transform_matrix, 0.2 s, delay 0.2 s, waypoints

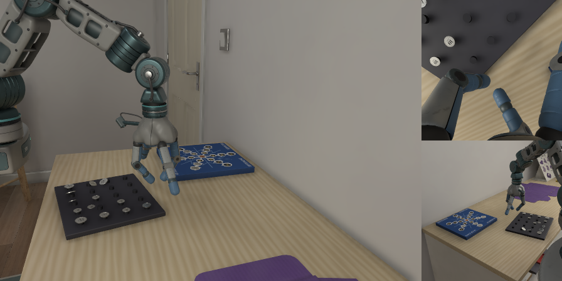R 501 -329 70, 2 0 -100, 100 8 2, 14, tips 0 -16 157, 124 0 138, 0 16 157, -124 0 138. Base. Camera 321 -1077 403, 38 88 -29, 92 -39 3
matrix: -0.079 0.997 0.019 0.501 0.997 0.079 0.002 -0.329 0.000 0.019 -1.000 0.070; gripper: 0.014; thumb: 0.000 -0.016 0.157; index: 0.124 0.000 0.138; middle: 0.000 0.016 0.157; ring: -0.124 0.000 0.138
base: 0.000 0.000 0.000

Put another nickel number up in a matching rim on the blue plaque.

matrix: -0.080 0.997 0.014 0.463 0.997 0.080 0.002 -0.386 0.001 0.014 -1.000 0.071; thumb: 0.000 -0.017 0.158; index: 0.123 0.000 0.139
